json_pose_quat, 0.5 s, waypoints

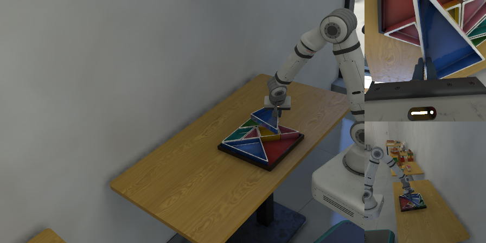R 495 10 115, 28 -33 -90, 76 65 0, 6. Base. Camera -555 1165 1127, 72 -44 -54, -59 -80 -14
{"arm": {"position": [0.495, 0.010, 0.115], "rotation": [0.203, 0.409, 0.885, -0.092], "gripper": 0.006}, "base": [0.000, 0.000, 0.000]}

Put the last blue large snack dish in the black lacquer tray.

{"arm": {"position": [0.393, 0.086, 0.091], "rotation": [0.179, 0.597, 0.771, -0.132], "gripper": 0.000}}
